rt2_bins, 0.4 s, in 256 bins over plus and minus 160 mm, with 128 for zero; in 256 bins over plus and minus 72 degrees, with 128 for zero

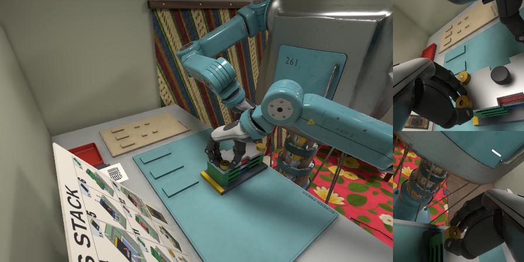R 314 -25 98, 0 0 -100, -84 54 0, 20, tips 15 30 124, 24 65 125, 6 66 125. L 454 28 99, 0 1 -100, -43 90 1, 20, tips 16 -29 124, 23 -64 125, 7 -65 125. Base. Camera 752 323 443, -49 -70 -52, -82 57 0

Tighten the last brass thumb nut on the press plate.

0 127 128 128 128 128 42 248 129 134 126 128 124 127 128 125 127 129 129 128 128 129 42 248 127 124 127 128 131 128 127 130 128 128 128 128
